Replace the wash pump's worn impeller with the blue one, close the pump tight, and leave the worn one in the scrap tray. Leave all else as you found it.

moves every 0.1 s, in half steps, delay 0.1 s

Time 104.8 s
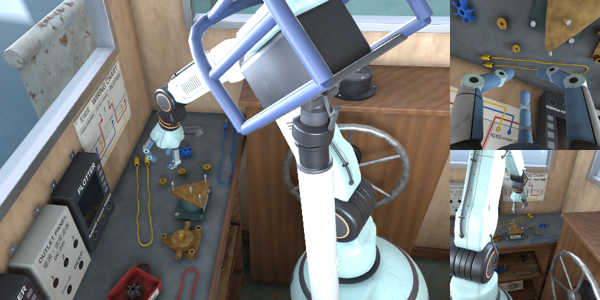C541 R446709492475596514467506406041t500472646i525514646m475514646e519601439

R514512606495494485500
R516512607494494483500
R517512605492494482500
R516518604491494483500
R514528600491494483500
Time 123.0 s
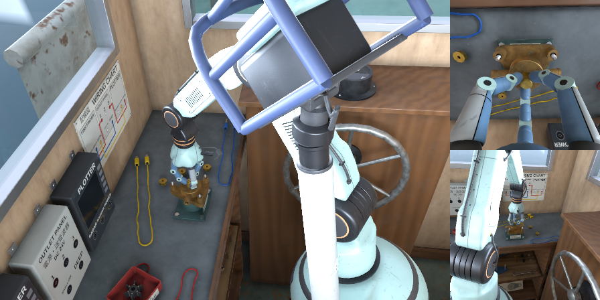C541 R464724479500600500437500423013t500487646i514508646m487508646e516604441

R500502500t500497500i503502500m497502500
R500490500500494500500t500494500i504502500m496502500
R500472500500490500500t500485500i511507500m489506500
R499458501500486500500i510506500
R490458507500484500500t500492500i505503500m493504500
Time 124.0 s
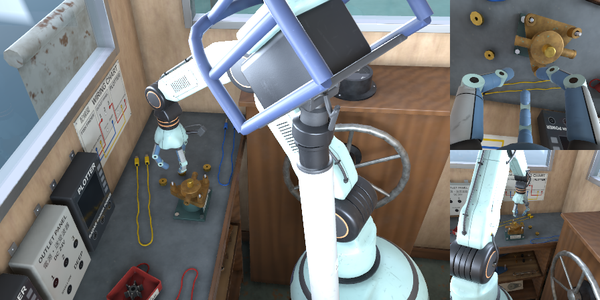C541 R451715490500600499461500408041t500472646i525514646m475515646e512607445

R435540559501462501500
R451566545501462501500
R470582527501464501500
R486570512501474501500
R497550503500484503500
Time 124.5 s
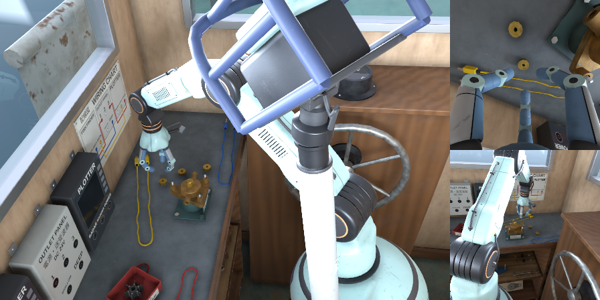C541 R438730502501600500494500400041t500472646i525514646m475515646e498625456

R501526499500492503500
R500508500
hold
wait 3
R500516500
R499532499
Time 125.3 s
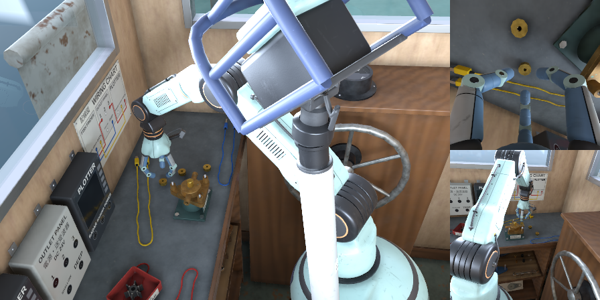C541 R437734502500600500499500400041t500472646i525514646m475515646e497628457

R499540499
R499538499501498499500t500503500i498499500m503498500
R500534500t500503499i497498499m504497499
R500528500500500500500t500503500i497498500m503498500
R501516501t500505500i495497500m504497500
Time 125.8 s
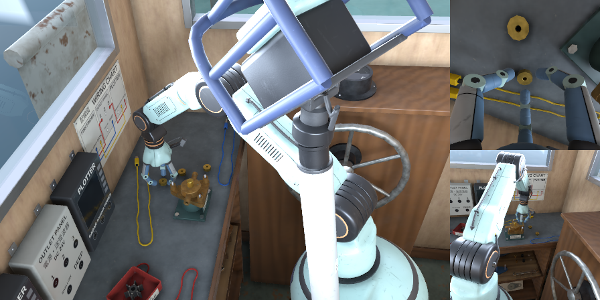C541 R437744502500600500500500400037t500474646i523513646m477513646e494633459

Rt500502500i497498499m504498499
R500500500t500503501i498499501m503498501
Rt500504501i497498501m504498501
Ri498499501m503498501
Rt500505500i496498500m504498500
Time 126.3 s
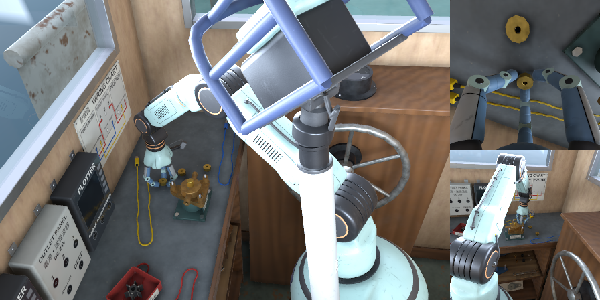C541 R437746502500600500500500400027t500478647i519511647m482511647e493634459

Rt500502499i498499499m503498498
Rt500505497i494497497m507496496
Rt500505497i493496496m508495495
Rt500506497
Rm507495497
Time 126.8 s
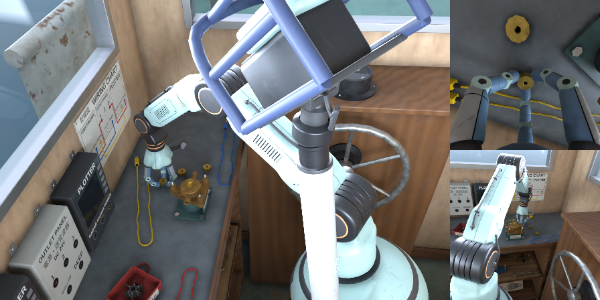C541 R437746502500600500500500400022t500481646i517509646m484510646e493634459

hold
R500500500500498500500
hold
hold
hold
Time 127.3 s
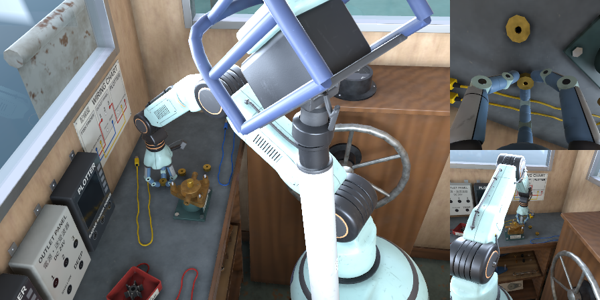C541 R437746502500600500501500400022t500481646i517509646m484509647e493634460

hold
hold
R500502500
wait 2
R500484500500494500500
R500462500500488500500
R500436500500478500500
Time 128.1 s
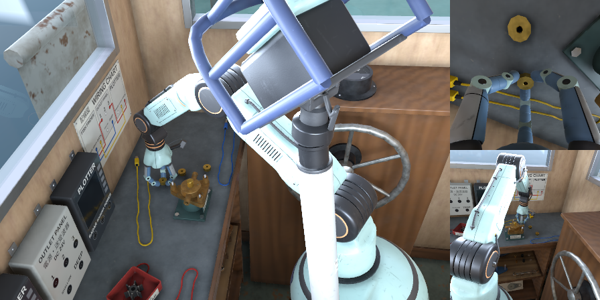C541 R437744502500600500504500400022t500481646i517509646m484509647e494633459

R500416500500470500500
R501402496500462500500t500506498i493496497m508494496
R508402486500458500500t500507497i491496496m510493495
R522420461500456500500t500508497i490495496
R536442440500454500500
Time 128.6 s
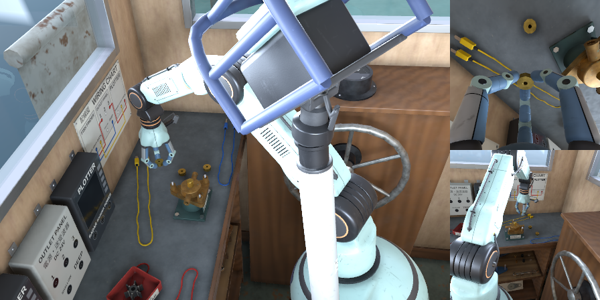C541 R438721500500600500535500406021t500481646i516509646m484509646e500622454

R545468424500456500500i491495496
R546490420500464500500
R537508436499472499500t500507497i493496496m509494495
R524518459499476499500i492496496m510494495
R511526483499482499500i493496497m509494495
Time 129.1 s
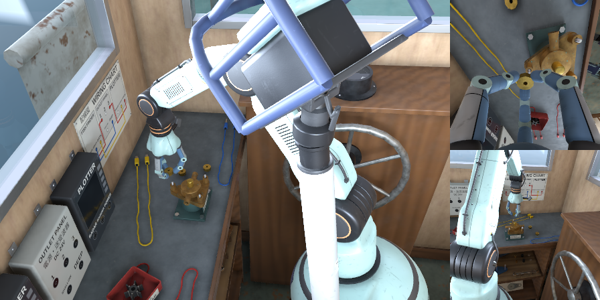C541 R449716482500600501565501424021t500481646i516509646m484509646e510608443

R503526494499488499500t500505498i494497498m507496497
R501516499
R500506500
Rm507495496
hold
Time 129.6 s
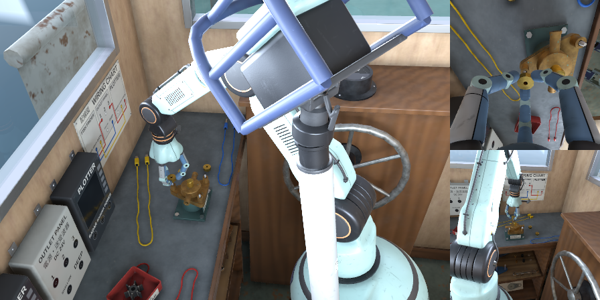C541 R450721480501600500570500429022t500481646i517510646m484509647e509608443

hold
R499502501
R499506501
R499510501
R499510501
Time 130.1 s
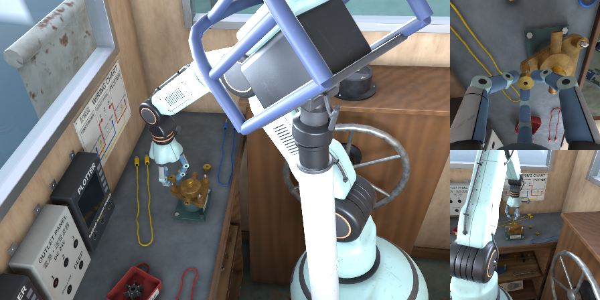C541 R450722481500600500570500429022t500481646i517510646m484509646e509609443

R500510500
R500510500
R500510500
R500508500
R500504500
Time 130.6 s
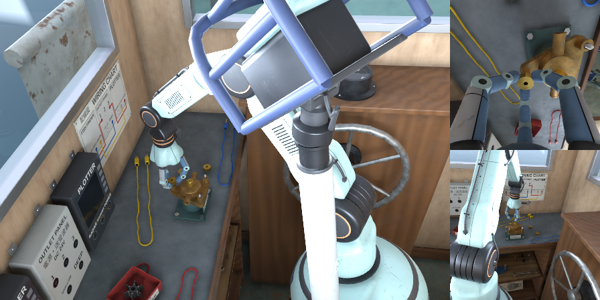C541 R450724481501600500570500429022t500481646i517510646m484509646e508610444

R500504500t500506497i493496496m508495496
Rt500507497i491495496m509494496
Rt500508497m510493495
R500502500500506500500i491494496
R500502500500546500500
R500502500500588500500
R500502500500608500500
R500502500499612499500i490496496
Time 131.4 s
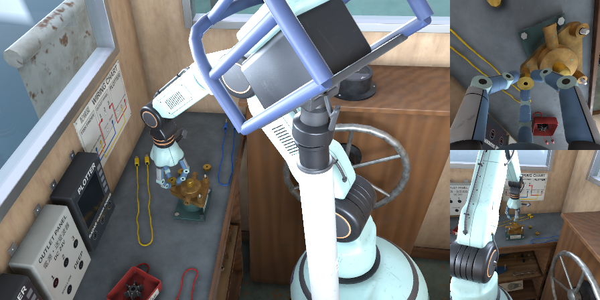C541 R450724481500600500544500410021t500482646i517508646m485510646e508610444

R500502500499612499500
R501502501500612497500
R501502501500612497500
R500502500500610500500
R500502500500612500500
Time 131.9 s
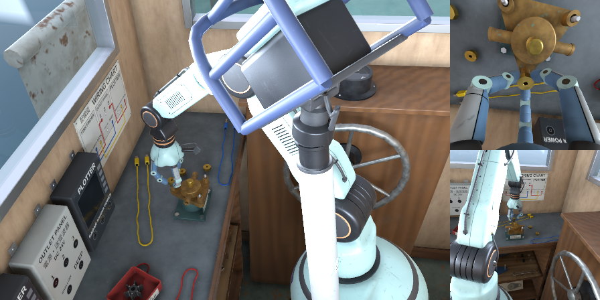C541 R450724481500600500445500417021t500482646i517509646m485510646e508610444

R500502500499612499500i489497495m509492495
R500502500499612499500
R500502500499612499500
R500502500500610500500
R500502500500610500500
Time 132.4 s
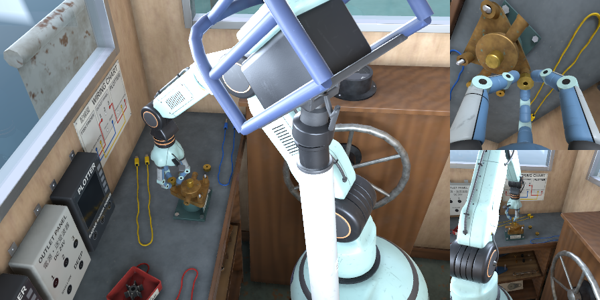C541 R450724481500600500400500506021t500482646i516509646m484509646e508610444

R500502500499610499500
R500502500499612499500
R500502500499612499500
R500502500499610499500
R500502500500610497500
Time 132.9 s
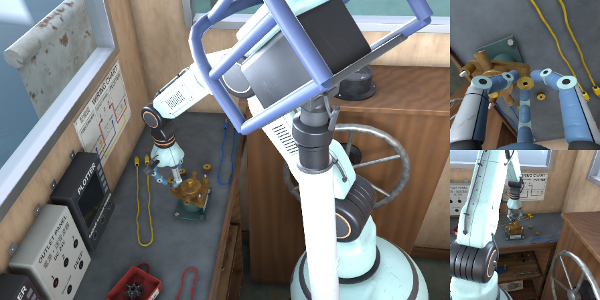C541 R450724481500600500455500589021t500482646i516509646m484509646e508609444

R500502500501612499500
R500502500500612500500
R500502500500612500500
R500502500499612499500
R500502500499610499500
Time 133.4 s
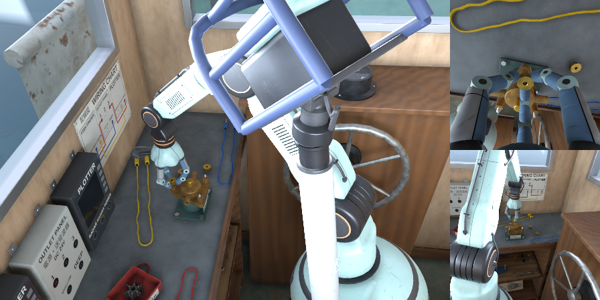C541 R450724481500600500554500584021t500482646i516509645m484509646e508610444

R500502500500610497500
R500502500501612499500
R500502500500612500500
R500500500500602500500
R500502500499566499500
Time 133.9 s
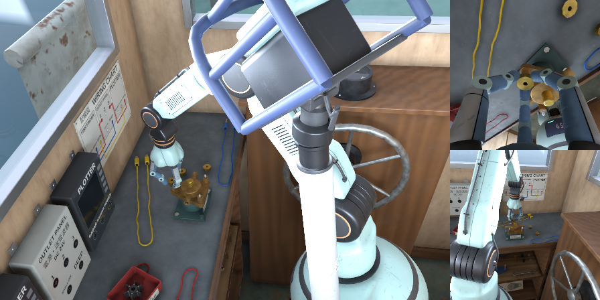C541 R450724481500600500600500497021t500482646i516509645m484509646e508610444

hold
R500500500500504500500
hold
Ri492498497m508494496
R500502500t500504498i495499499m505496498
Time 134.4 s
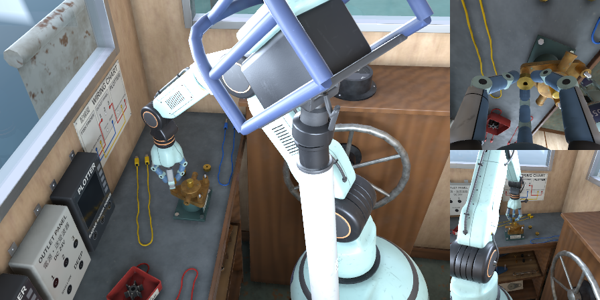C541 R450724481500600500595500467021t500482646i516509645m484509646e508610444

R500502500500498500500t500501499i498500499m502499499
R500502500500490500500t500499500i501500500m499500500
R500502500500452500500t500497500i503501500m497501500
R500502500500412500500t500495500i504502500m496502500
R500500500501394501500
R500498500501390501500i501501500
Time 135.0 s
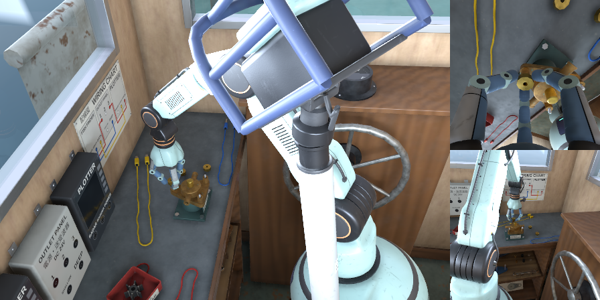C541 R450725481500600500600500502027t500478646i519510646m481510646e508610444

R500498500501388501500i501501500m498502500
R500500500500388500500t500499500
R500500500500390500500i501501501
R500500500499390501500i501501501
R500500500499390501500
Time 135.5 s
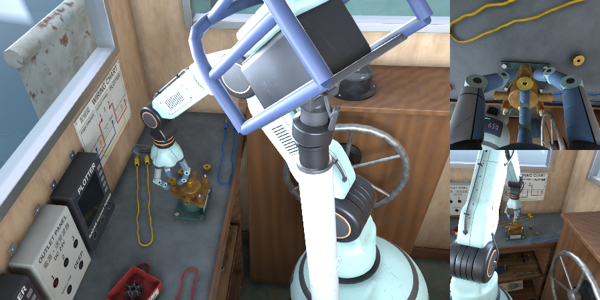C541 R450724481500600500549499587033t500475646i521512646m479512646e508610444

R500500500501388501500
R500500500501388501500
R500498500499390501500
R500498500499390501500
R500500500501390501500
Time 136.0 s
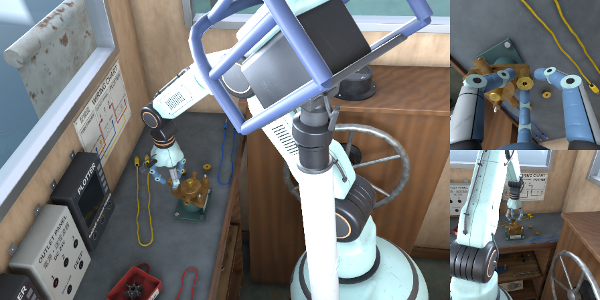C541 R450724481500600500450500587034t500475646i522513647m478512646e508610444

R500500500501388501500
R500500500500388500500
R499500501500390500500
R500500500501390501500
R500500500501388501500
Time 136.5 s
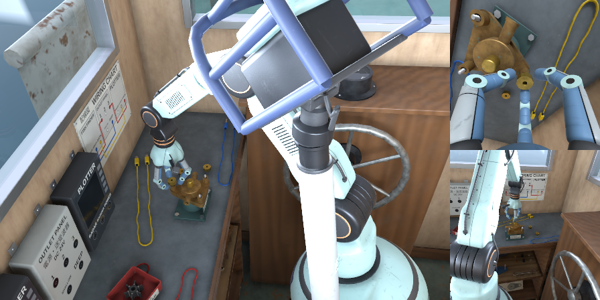C541 R450724481500600500400500501034t500475646i522513647m478512646e508610444

R500500500500388500500
R500500500500390500500
R500500500501388501500
R500498500500388503500
R500498500500388500500i499499500
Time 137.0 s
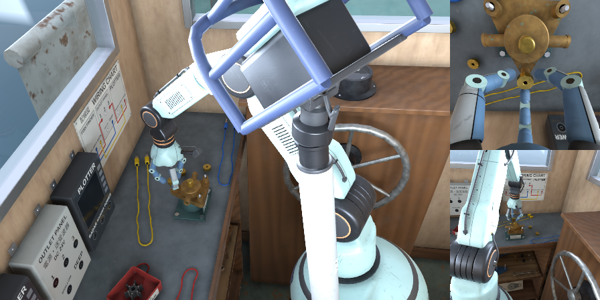C541 R450724481500600500448500414034t500475646i522513647m478512646e508610444

R501500501500388500500t500504499i495497498m505497498
R500500500501390501500t500499500i499499500m500501500
R500500500500390503500t500503499i496498498m504498499
R500500500500396500500t500503501i498499501m502499501
R500500500500436500500i497498501
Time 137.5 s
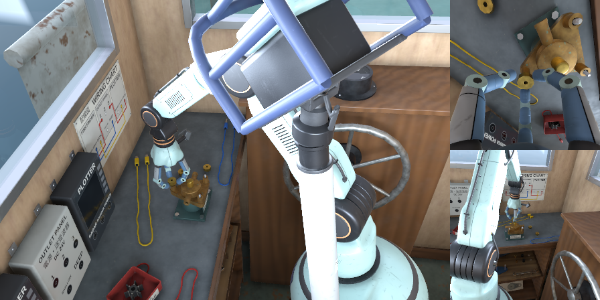C541 R450724481500600500548500412030t500476646i519511646m480512646e508609444

Rt500503501m502498501
Rt500505500i499499500m504498500
R500500500500510500500t500502499i497498498m502499499
R500500500500548500500t500504498i493496497m506497497
R500500500500588500500t500507496i489494495m509494495
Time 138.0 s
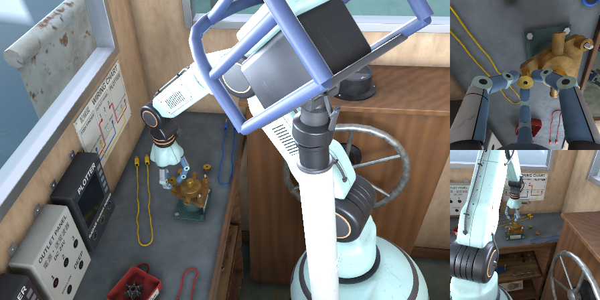C541 R450724481500600500569500427023t500481647i517510647m483510647e508610444

R501500501500608500500t500505497i491496496m506495496
R500500500500612497500t500506497i491496496m507495496
R500500500500610497500i490496495m508494496
R500500500499610499500t500507497i489495495m509494496
R500498500500612500500
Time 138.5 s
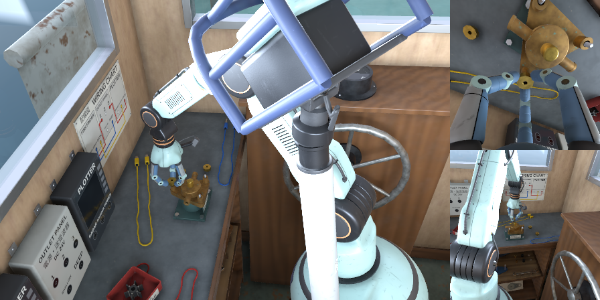C541 R450724481500600500482500402022t500482646i516509646m483510646e508610444

R500498500500612500500
R500500500499612499500
R500500500499612499500
R500498500500612497500
R500498500501612499500
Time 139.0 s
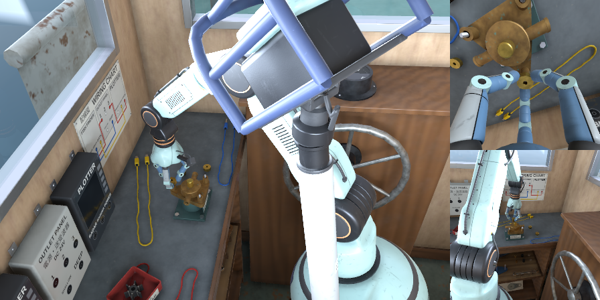C541 R450724481500600500406500466021t500482646i516509646m484509646e508610444

R500500500500610500500
R500500500500610500500
R500500500499612499500
R500498500499612499500
R500498500500612500500
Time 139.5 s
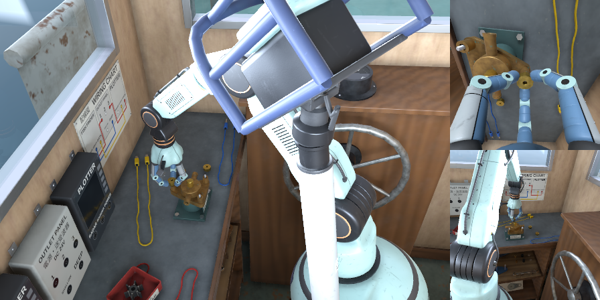C541 R450724481500600500423500563021t500481646i516509646m484509646e508610444

R500500500500612500500
R500500500499612499500
R500500500499610499500
R500500500500610500500
R500498500500610500500
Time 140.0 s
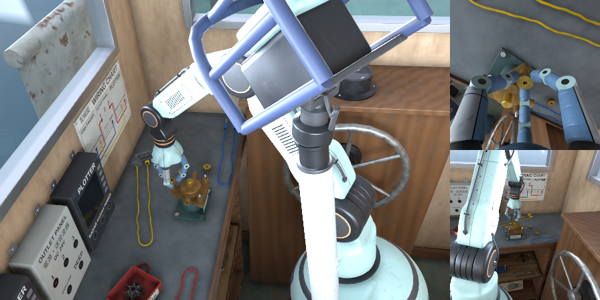C541 R450724481500600500516500599021t500481646i516509646m484509646e508610444

R499498501499610499500
R499500501500612497500
R500500500500612497500
R500500500500610500500
R500500500500610500500
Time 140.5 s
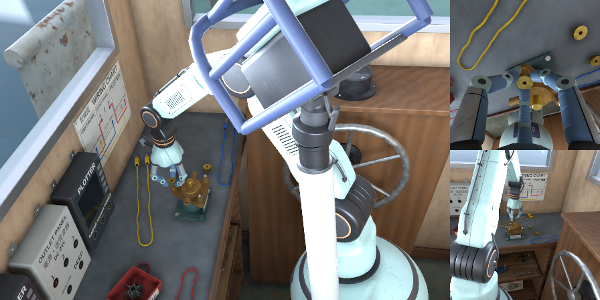C541 R450724481500600500593500536021t500481646i516509646m483509646e508610444

R500498500500604500500
R499500501500566500500
hold
Rt500506498i491497496m507495496
Ri490496495m509495495
